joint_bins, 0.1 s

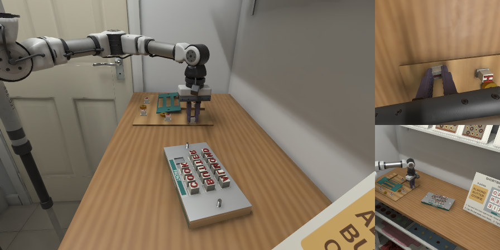R joints -46 95 91 95 86 88 44, 776 -19 28, 0 0 -100, -100 6 0, 17. Torso joints 628. Base. Camera 571 -640 329, 26 85 -45, 96 -26 5

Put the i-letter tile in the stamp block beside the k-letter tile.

128 130 126 128 126 130 128 0 128 128 128 128
